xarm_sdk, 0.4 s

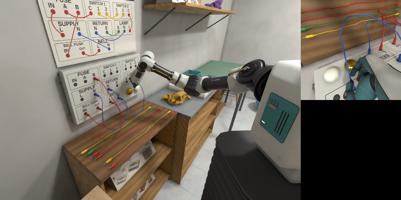R 487 -686 1030, 28 -81 -51, 41 58 -70, 6, tips 18 32 106, 18 62 108, 7 44 69, -10 41 61, -21 39 57. Base. Camera 423 307 1404, -4 -88 -47, -100 4 0
arm.set_servo_cartesian([487.0, -686.4, 1030.1, -126.0, 29.6, 179.1])
arm.set_gripper_position(57)
arm.move_thumb(18.0, 31.8, 106.3)
arm.move_index(18.4, 62.4, 108.2)
arm.move_middle(6.6, 44.1, 69.3)
arm.move_ring(-10.1, 41.1, 61.4)
arm.move_little(-21.4, 39.4, 56.6)
base.move(0.0, 0.0, 0.0)

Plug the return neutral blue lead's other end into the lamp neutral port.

arm.set_servo_cartesian([487.2, -685.9, 1029.7, -126.2, 29.5, 179.1])
arm.set_gripper_position(15)
arm.move_thumb(17.9, 36.8, 106.3)
arm.move_index(18.4, 57.4, 108.2)
arm.move_middle(6.6, 43.2, 74.3)
arm.move_ring(-10.1, 40.3, 66.6)
arm.move_little(-20.8, 39.3, 59.7)
